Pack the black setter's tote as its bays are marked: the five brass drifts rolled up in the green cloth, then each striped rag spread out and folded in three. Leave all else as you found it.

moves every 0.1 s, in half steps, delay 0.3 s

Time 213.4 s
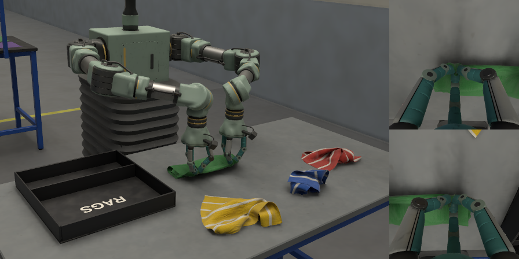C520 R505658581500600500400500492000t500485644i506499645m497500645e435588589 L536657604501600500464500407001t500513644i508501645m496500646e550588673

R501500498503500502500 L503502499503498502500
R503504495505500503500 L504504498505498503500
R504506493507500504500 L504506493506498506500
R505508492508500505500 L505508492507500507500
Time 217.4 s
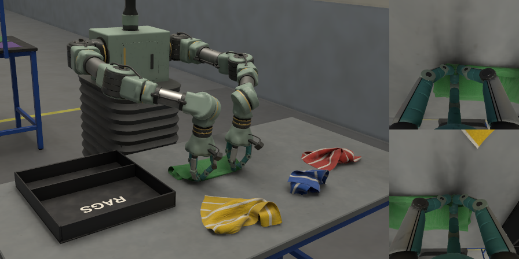C520 R507662577495600507400495493007t500485646i509504645m492505645e442591593 L539662601494600507465505407007t500515645i509496645m492496645e544591667

R505498492497500498500t500498500m497501500 L507496493498500496500t500503500i503499500m497499500
R508498488495500497500t500498500i502501500m498501500 L509498489495500497500m498499500
R509498487495500497500t500497500i502501500m498501500 L510498488495500497500t500503500i503499500m498499500
R510498485493500496500i502501500 L510498485493500496500t500502500
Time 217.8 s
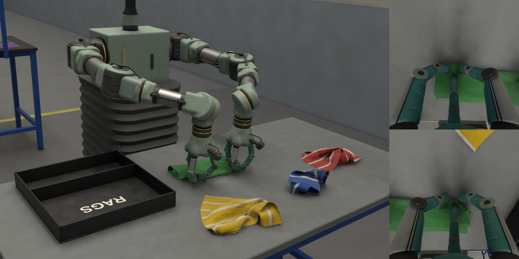C520 R507662576496600506400496493023t500480647i517510647m483510646e442591593 L540662600495600506465504407023t500520647i517490646m483490646e544591667

R513496484493500496500t500497500i503502500m497502500 L510496485493500496500t500503500i503499500m498498500
R511488486i502501500 L510488485i502499500m498499500
R509476489495500497500t500498500i502501500 L510476488495500497500t500502500i502499500m498499500
R504462493 L505462492i501499500
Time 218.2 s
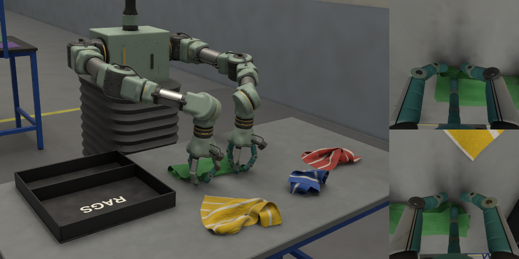C520 R509662573497600503400498493028t500477647i519511646m481511646e444591593 L542662598498600504465502406029t500523647i520489647m481489647e543591666

R501452498t500498500i502501500m499501500 L501452498t500501500i501499500m498499500
R497446501 L499446502t500501500i501499500
R498444503m498501500 L499444504t500502500i501499500m498499500
R498452503 L499452504t500501500i501499500
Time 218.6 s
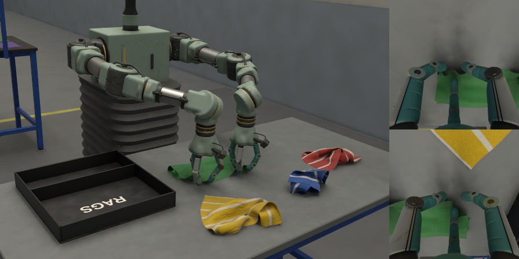C520 R511659571499600500400499493034t500475647i521512646m478512646e445589594 L544659595499600501465501406033t500525647i522488647m479488647e542590665

R498460503m499500500 L498462503
R498476503 L498476503
hold
hold
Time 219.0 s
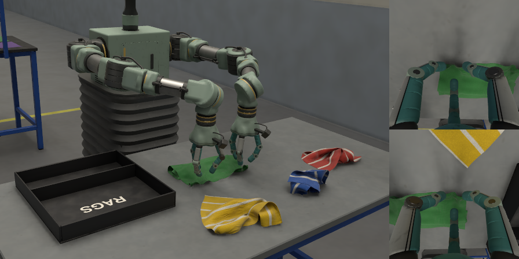C520 R511651570499600500400499493037t500474647i523513646m477513646e444584594 L544651595500600500465500406037t500527647i523487647m477487647e542584666

hold
hold
hold
hold
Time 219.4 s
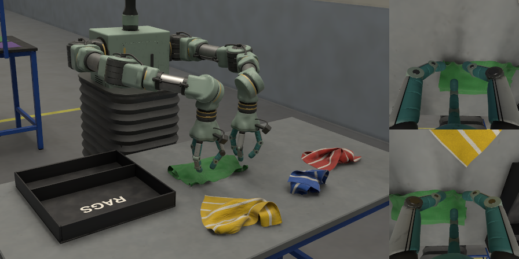C520 R511648570499600500400499493037t500473647i523513646m477513647e444582594 L544648595500600500465500406037t500527647i523487647m477487647e542583666

hold
hold
hold
hold
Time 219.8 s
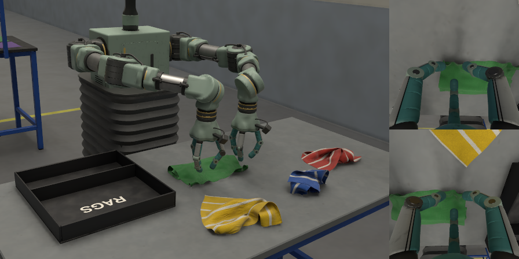C520 R511648570499600500400499493037t500473647i523513646m477513647e444582594 L544648595500600501465500406037t500527647i523487647m477487647e542583666

hold
hold
hold
hold
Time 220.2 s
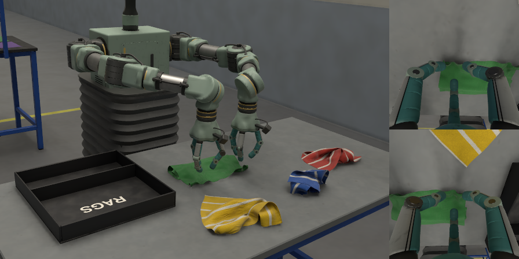C520 R511648570499600500400499493037t500473647i523513646m477513647e444582594 L544648595500600500465500406037t500527647i523487647m477487647e542583666

hold
hold
hold
hold
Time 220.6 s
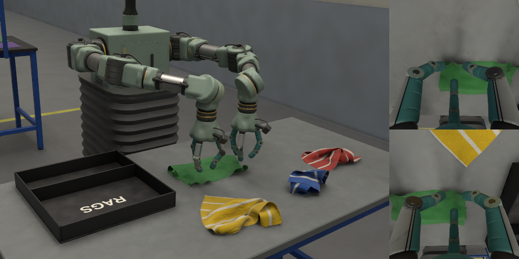C520 R511649570499600500400499493037t500473647i523513646m477513647e444582594 L544648595500600501465500406037t500527647i523487647m477487647e542583666

hold
hold
hold
hold
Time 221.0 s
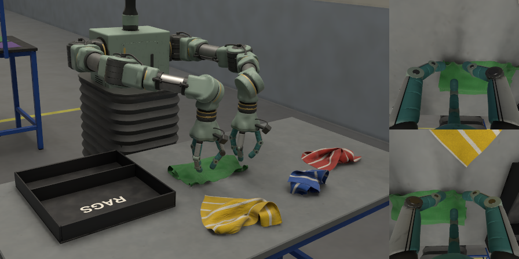C520 R511649570499600500400499493037t500473647i523513646m477513647e444582594 L544648595500600501465500406037t500527647i523487647m477487647e542583666

hold
hold
hold
hold
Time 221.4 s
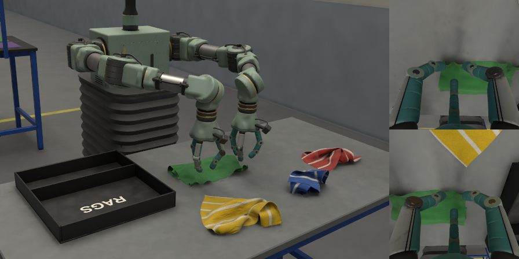C520 R511649570499600500400499493037t500473647i523513646m477513647e444582594 L544648595500600501465500406037t500527647i523487647m477487647e542583666

hold
hold
hold
R497496505500502500500t500499500i501501500m499501500 L499496509500498500500
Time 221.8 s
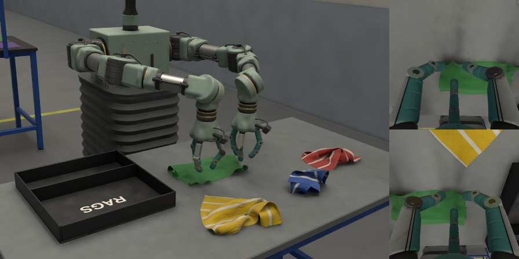C520 R511649570499600500400499493037t500473647i523513646m477513647e444582594 L544648595500600501465500406037t500527647i523487647m477487647e542583666

R495494508500504500500t500496500i503502500m497502500 L501492513
R494492513500510500500 L507488522500496500500
R495490518501514498500t500496500i503502500m497502500 L512486529500494500500
R496488521501518498500t500497500i504502500m497502500 L515484536500492500500
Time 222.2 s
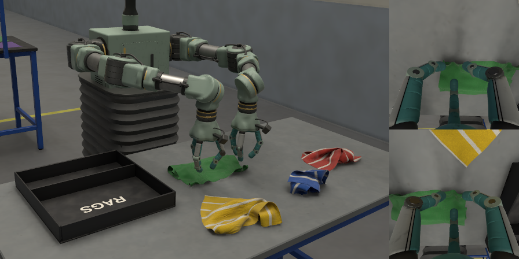C520 R511649571499600500400499493037t500473647i523513647m476513647e444582594 L544648595500600501465500406037t500527647i523487647m477487647e542583666

R495488523500520500500t500497500i504502500m497502500 L515482539500492500500
R492488523500520500500t500496500i505502500m496502500 L516480541500490500500
R492488523500520500500i503502500 L516480541498490499500
R494486524500520500500t500495500i504503500m495503500 L516480541500490500500
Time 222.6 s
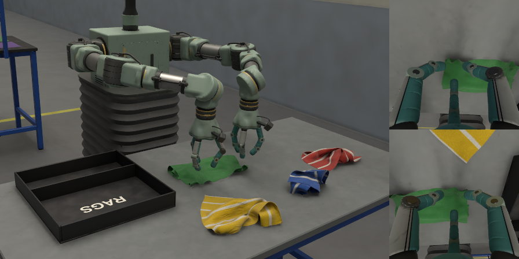C520 R511648573500600501400500500046t500469647i526515647m473516647e443582593 L546647599500600501468500405037t500527647i523487647m477487647e546581669

R494486524500522500500i503502500m497502500 L516480541500492500500
R494488524500522500500t500494500i505503500m495503500e497506498 L516480541500492500500e525500531
R493488522498520499500t500497500i503502500m497502500 L517480540500492500500
R495490523498520499500t500494500i505503500m495503500 L517482540500490500500
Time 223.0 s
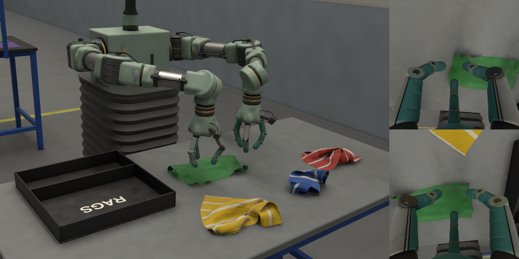C520 R510646576500600500401500511056t500464647i531518647m469518647e441581592 L549644605500600500473500404037t500527647i523487647m477487647e552579676

R495490523500520500500t500497500i503502500m497502500 L517482540500490500500
R494490524500520500500t500494500i505503500m495503500 L514482540500490500500
R494490524500520500500t500497500i503502500m497502500 L514482540500492500500
R496492524501520498500t500494500i506503500m495503500 L516484541501492498500
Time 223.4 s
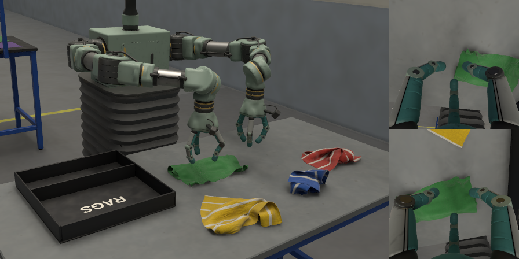C520 R509644579500600500403500523066t500459647i535521647m464521647e439581591 L552641611500600500477500403037t500527647i523487647m477487647e557578682

R496494524501522498500t500497500i503502500 L516484541501492498500
R496496528500522500500t500494500i506503500m494503500 L518486543500490500500
R496496531500524500500t500497500i503502500m497502500 L517488544500488500500
R498500537500524500500t500494500i506503500m494503500 L516488546500488500500
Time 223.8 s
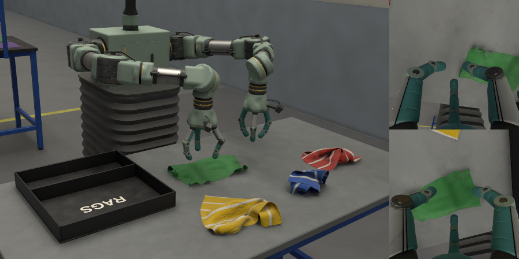C520 R509643583500600500406500534077t500453647i540523647m460523647e438580591 L555639617500600500482500402037t500527647i523487647m477487647e561577688

R498502537500524500500t500496500i503502500m497502500 L517488547500488500500
R498506539500524500500t500494500i505503500m495503500 L517488547500488500500
R499506538500524500500 L517490547500488500500
R501508539500526500500t500494500i506503500m494503500 L517492547500486500500
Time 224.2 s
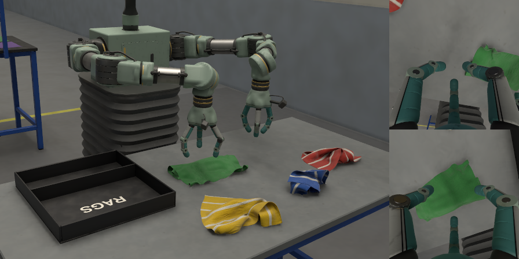C520 R509643588500600500411500546088t500448647i545526647m455526647e438581590 L558637624500600500488500401037t500527647i523487647m477487647e565576695

R501508539500526500500t500497500i503502500m497502500 L517494547500486500500
R501508539500526500500t500494500i505503500m495503500 L516494546500486500500
R501508539500524500500t500497500i502501500m498501500 L514492548500488500500
R499508538501524498500t500494500i505503500m495503500 L514492548500488500500
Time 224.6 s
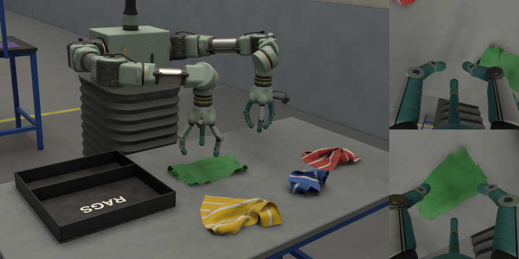C520 R509644594500600500418500558100t500442647i550529647m450529647e438582590 L561636632500600500495500400037t500527647i523487647m477487647e568575702

R499508538501524498500t500498500i503501500m498501500 L517492547500488500500
R500508536500524500500t500494500i506503500m494503500 L516492546500488500500
R500506533500522500500t500498500i503501500m497502500 L515492543501488498500
R500504529500518500500t500496500i504502500m496503500 L510494535503490499500
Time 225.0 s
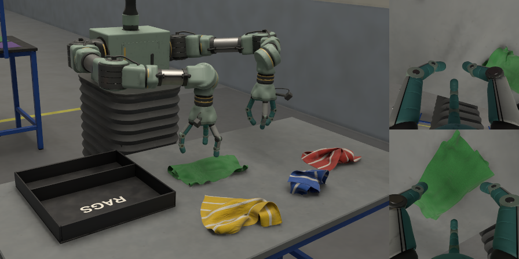C520 R510646601500600500429500570112t500435647i555532647m445532647e439585591 L565635640500600499504499400037t500527647i523487647m477487647e571575712

R499504521500514500500 L507496526
R497502512 L503496514500496500500
R497500505
hold
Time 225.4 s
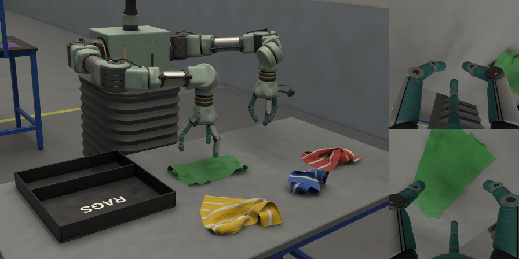C520 R510648605500600500437500577120t500432647i559534647m441534647e441587592 L567635646500600500510500400037t500527647i523487647m477487647e572575717

hold
hold
hold
hold
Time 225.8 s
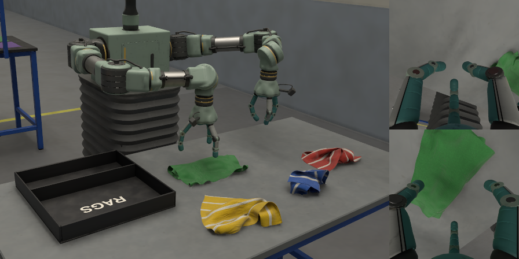C520 R510648607500600500439500580123t500430647i560534647m440535647e441587592 L568634648500600500511500401037t500527647i523487647m477487647e573575718

L496496499
hold
hold
hold
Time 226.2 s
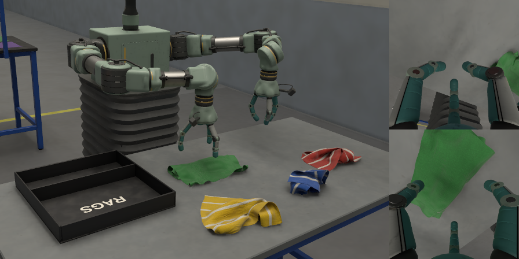C520 R510648607500600500439500580123t500430647i560534647m440535647e441587592 L568634648500600500511500401037t500527647i523487647m477487647e573575718

hold
hold
hold
hold
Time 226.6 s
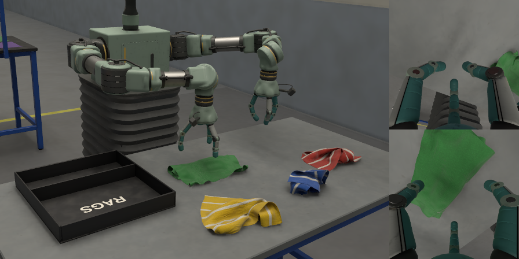C520 R510648607500600500439500580123t500430647i560534647m440535647e441587592 L568634648500600500511500401037t500527647i523487647m477487647e573575718

hold
hold
hold
hold
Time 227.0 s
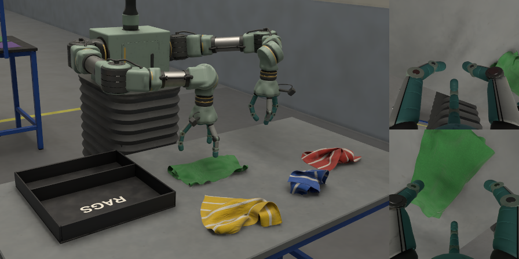C520 R510648607500600500439500580123t500430647i560534647m440535647e441587592 L568634648500600500511500401037t500527647i523487647m477487647e573575718

hold
hold
hold
hold
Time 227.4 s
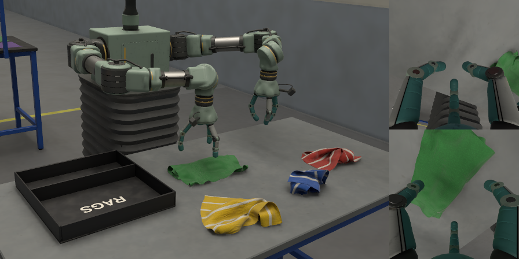C520 R510648607500600500439500580123t500430647i560534647m440535647e441587592 L568634648500600500511500401037t500527647i523487647m477487647e573575718

hold
R497502501
R497506501501502498500
R498510499
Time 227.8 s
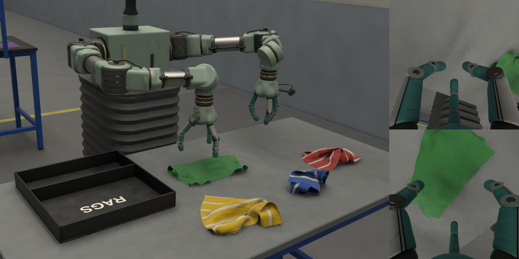C520 R510648607500600500439500580123t500430647i560534647m440535647e441587592 L568634648500600500511500401037t500527647i523487647m477487647e573575718

R498512499500504500500
R498512499500504500500
R498514499
R498512499500504500500
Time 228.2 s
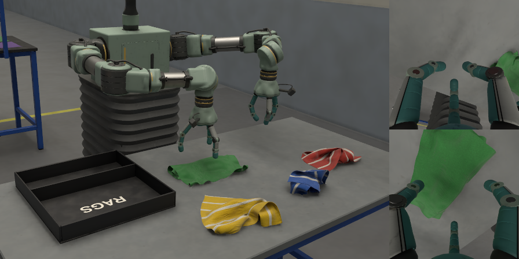C520 R510650607501600500440500580123t500430647i560534647m440535647e441588592 L568634648500600500511500401037t500527647i523487647m477487647e573575718

R498512499
R498512499500504500500
R498514499
R498512499500504500500
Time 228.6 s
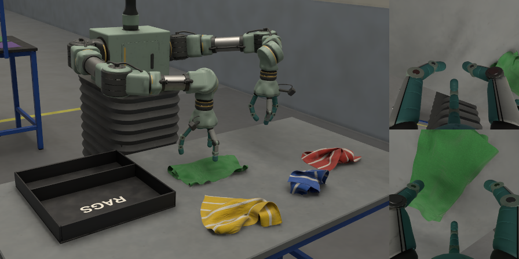C520 R511652606500600500441500581123t500430647i560534647m440535647e441590592 L568634648500600500511500401037t500527647i523487647m477487647e573575718

R498512499
R498512499500504500500
R498514499
R498514499501504498500
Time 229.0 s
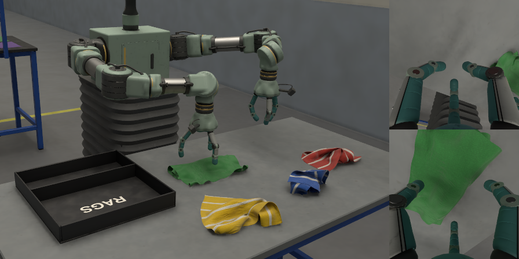C520 R511654606500600500443500582123t500430647i560534647m440535647e441592592 L568634648500600500511500401037t500527647i523487647m477487647e573575718

R498512499
R498512499
R498512499500502500500
R498512499
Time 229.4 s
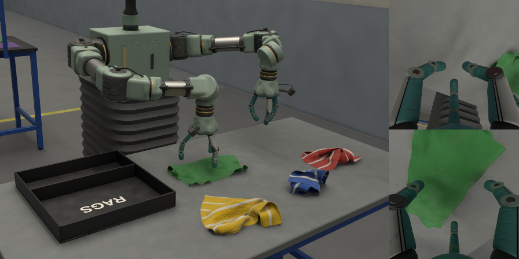C520 R511657606500600500445500583123t500430647i560534647m440535647e441594592 L568634648500600500511500401037t500527647i523487647m477487647e573575718

R499512502
R497512501
R496514502
R497512501
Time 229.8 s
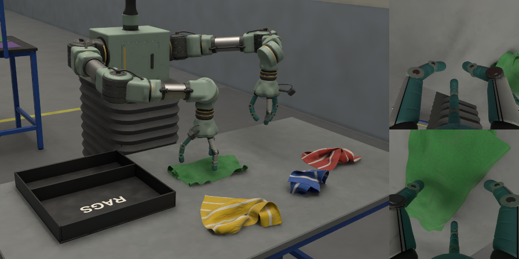C520 R511659605500600500446500584123t500430647i560534647m440535647e442595593 L568634648500600500511500401037t500527647i523487647m477487647e573575718

R497508501
R497504501
hold
hold
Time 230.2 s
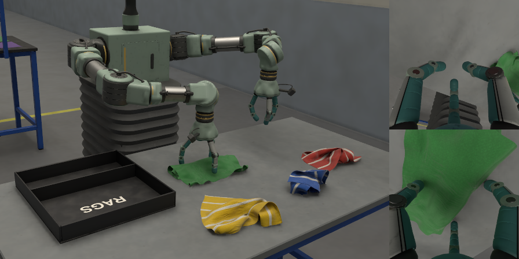C520 R511662605500600501446500584123t500430647i560534647m440535647e442597593 L568634648500600500511500401037t500527647i523487647m477487647e573575718

hold
hold
hold
hold
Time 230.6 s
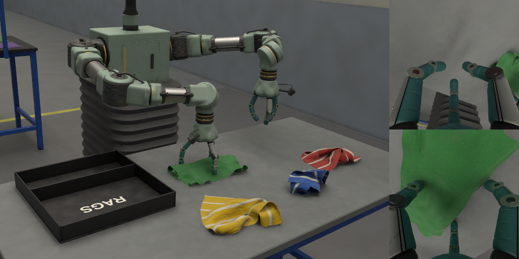C520 R511663605500600500446500584123t500430647i560534647m440535647e442597593 L568634648500600500511500401037t500527647i523487647m477487647e573575718

hold
hold
hold
hold
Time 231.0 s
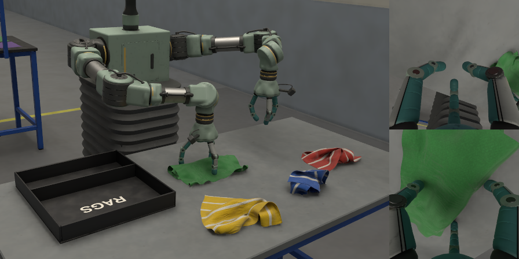C520 R511663605500600500446500584123t500430647i560534647m440535647e442597593 L568634648500600500511500401037t500527647i523487647m477487647e573575718

R497498501
R497500501
R497502501
R497504501
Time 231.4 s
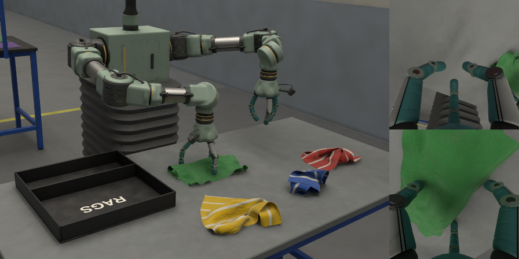C520 R511663605500600501446500584123t500430647i560534647m440535647e442597593 L568634648500600500511500401037t500527647i523487647m477487647e573575718

hold
R497502501t500505500i498499500m501499500
R497502501t500506500i497498500m503498500
hold
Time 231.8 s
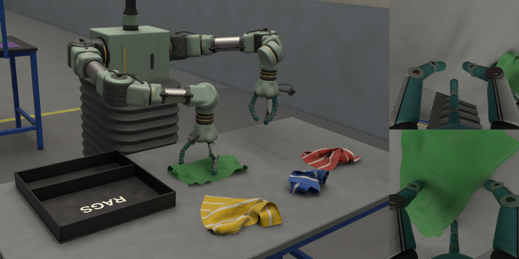C520 R511663605500600501446500584123t500430647i560534647m440535647e442597593 L568634648500600500511500401037t500527647i523487647m477487647e573575718

Ri496498500m503498500
Rm503498500
Ri496498500m503498500
Rt500502500i496498500m503498500
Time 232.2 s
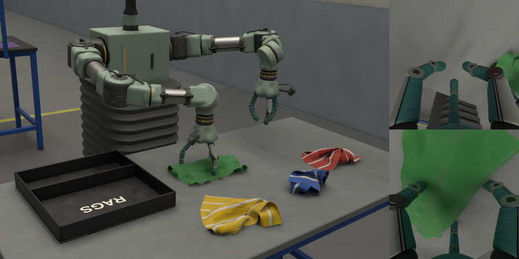C520 R511664605500600500446500584117t500435647i559534647m443534647e442598593 L568634648500600500511500401037t500527647i523487647m477487647e573575718

R497502501t500503500i496498500m504498500
Rt500503500i495498500m504498500
Rt500503500i495497500m504497500
Rt500503500i495497500m504497500
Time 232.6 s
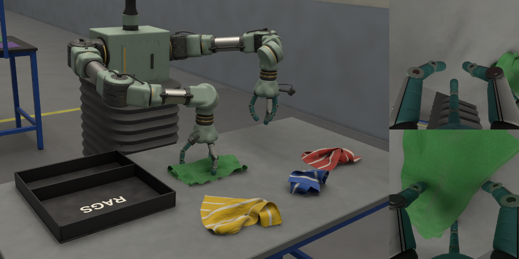C520 R511664605500600500446500584112t500436647i556532647m445532647e442598593 L568634648500600500511500401037t500527647i523487647m477487647e573575718

R496500499t500503500i495497500m504497500
Rt500498500i495497500m504497500
R496502499t500498500i495497501m505497500
Ri494496501m505497500
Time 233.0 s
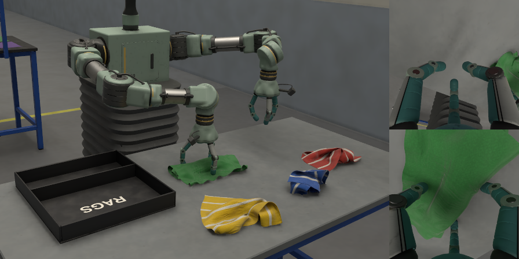C520 R511664605500600500446500584106t500439647i553531646m448531646e442598593 L568634648500600500511500401037t500527647i523487647m477487647e573575718

Rm505497500
Rm505497500
R498500499m505497500
Rm505496500
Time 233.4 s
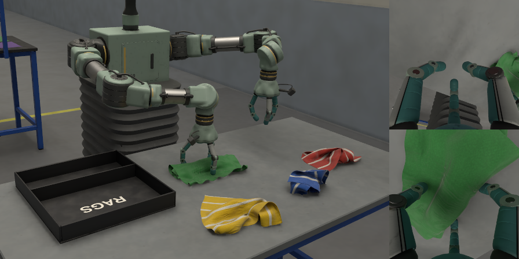C520 R511664605500600500446500584103t500437647i551529646m450529646e442598593 L568634648500600500511500401037t500527647i523487647m477487647e573575718

hold
R498502499i499500500m504496500
Rm504496500
Rm504496500
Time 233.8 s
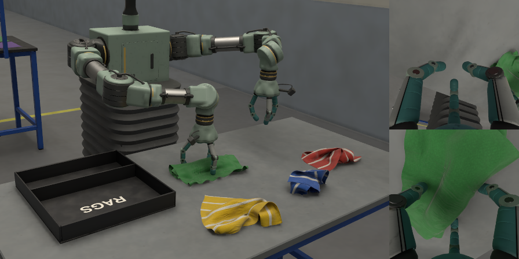C520 R511664605499600501446499584100t500437647i550529646m454528646e442598593 L568634648500600500511500401037t500527647i523487647m477487647e573575718

hold
R497500498i499499500m504496500
hold
Rm504497500
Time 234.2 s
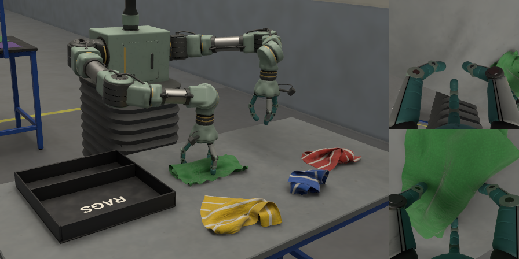C520 R511664605500600501446499584099t500437647i550529646m456527646e442598593 L568634648500600500511500401037t500527647i523487647m477487647e573575718

Rt500509500i494496500m505496500
R496502499t500520499i479488498m519488497
Rt500530497i467480494m531481491
Rt500530495i464479490m534479488
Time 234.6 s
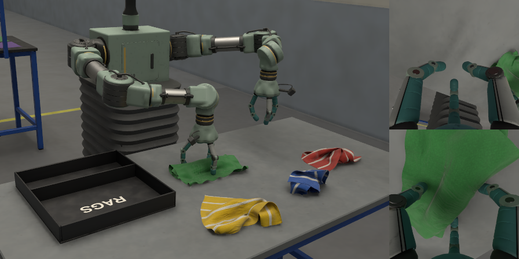C520 R511664605500600501446499584098t500437647i550529646m457526646e442598593 L568634648500600500511500401037t500527647i523487647m477487647e573575718

R497500501t500530492i470482488m529481486
Rt500532491i478483489m521483489
R497502501t500534491i484485491m516483491
Rt500535491
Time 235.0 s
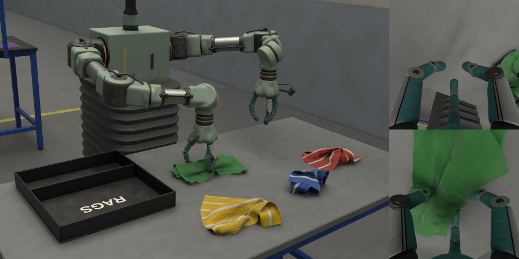C520 R511664605500600500446500584055t500453646i526518644m479517642e442598593 L568634648500600500511500401037t500527647i523487647m477487647e573575718

Ri487485493
Rt500535490i487484492m511482492
Rm512481492
R494500501m512481491
